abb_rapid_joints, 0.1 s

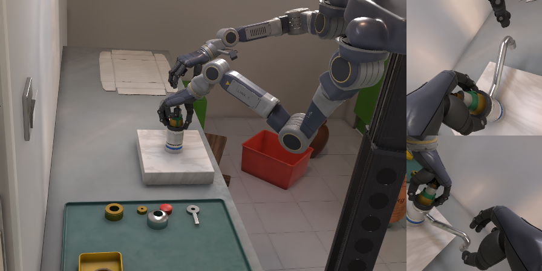R joints 69 74 -103 95 92 -23 -23, 549 -209 208, 27 21 -94, 74 58 34, 46, tips 15 16 124, 24 77 126, 6 78 126, -10 40 67, -22 40 59. L joints -53 33 32 82 -23 -74 7, 535 -38 148, -1 1 -100, -98 20 1, 49, tips 15 -15 124, 24 -80 125, 6 -79 125, -10 -40 59, -21 -39 54. Torso joints 694. Base. Camera 375 1434 884, 4 -89 -46, -99 -11 11
T_ROB_R: MoveAbsJ [69.2,74.0,-102.8,94.5,91.8,-23.4,-22.7], vmax, fine, tool0;
T_ROB_R: g_MoveTo 45.9;
T_ROB_R: Set_thumb [15.3,16.4,124.4];
T_ROB_R: Set_index [23.6,77.0,125.6];
T_ROB_R: Set_middle [6.2,77.5,125.5];
T_ROB_R: Set_ring [-9.7,40.2,66.5];
T_ROB_R: Set_little [-21.7,39.6,59.4];
T_ROB_L: MoveAbsJ [-52.7,33.3,31.7,82.1,-22.6,-73.9,7.1], vmax, fine, tool0;
T_ROB_L: g_MoveTo 49.0;
T_ROB_L: Set_thumb [15.1,-15.3,124.3];
T_ROB_L: Set_index [23.7,-79.5,125.1];
T_ROB_L: Set_middle [6.3,-79.2,124.9];
T_ROB_L: Set_ring [-9.5,-39.8,59.1];
T_ROB_L: Set_little [-21.1,-39.3,53.5];
Set_torso [694.3];
Set_base [0.0,0.0,0.0];

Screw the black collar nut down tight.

T_ROB_R: MoveAbsJ [69.3,74.0,-102.8,94.6,91.8,-23.4,-22.7], vmax, fine, tool0;
T_ROB_R: g_MoveTo 46.0;
T_ROB_R: Set_thumb [15.3,16.2,124.4];
T_ROB_R: Set_index [24.1,76.8,125.6];
T_ROB_R: Set_middle [6.2,77.9,125.9];
T_ROB_R: Set_ring [-9.8,40.9,66.0];
T_ROB_R: Set_little [-21.5,39.6,59.5];
T_ROB_L: MoveAbsJ [-43.4,33.9,30.0,80.6,-0.5,-77.1,-27.1], vmax, fine, tool0;
T_ROB_L: g_MoveTo 34.1;
T_ROB_L: Set_thumb [16.6,-35.9,120.5];
T_ROB_L: Set_index [22.6,-67.7,123.5];
T_ROB_L: Set_middle [6.4,-68.4,122.2];
T_ROB_L: Set_ring [-9.6,-40.8,57.0];
T_ROB_L: Set_little [-20.9,-39.7,52.9];
Set_base [0.0,-0.2,0.0];
